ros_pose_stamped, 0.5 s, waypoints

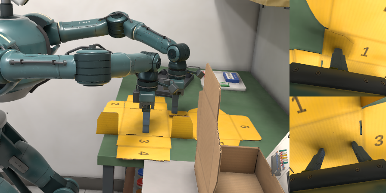R 478 -41 815, 1 0 -100, 1 -100 0, 74. L 577 92 821, 1 0 -100, 1 -100 0, 0. Base. Camera 485 -1195 1293, -1 95 -32, 100 3 5
right_pose: {position: {x: 0.4785, y: -0.0409, z: 0.8147}, orientation: {x: -1.000, y: -0.006, z: -0.007, w: 0.000}}
right_gripper: {position: 0.0744}
left_pose: {position: {x: 0.5769, y: 0.0919, z: 0.8213}, orientation: {x: 1.000, y: 0.003, z: 0.005, w: 0.001}}
left_gripper: {position: 0.0000}
base: {forward: 0.0000, left: 0.0000, turn_left: 0.000}

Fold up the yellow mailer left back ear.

right_pose: {position: {x: 0.4774, y: -0.0418, z: 0.7929}, orientation: {x: -1.000, y: -0.007, z: -0.002, w: 0.003}}
right_gripper: {position: 0.0740}
left_pose: {position: {x: 0.5583, y: 0.1124, z: 0.8540}, orientation: {x: 1.000, y: 0.000, z: 0.000, w: 0.000}}
left_gripper: {position: 0.0008}
base: {forward: 0.0005, left: 0.0005, turn_left: 0.000}
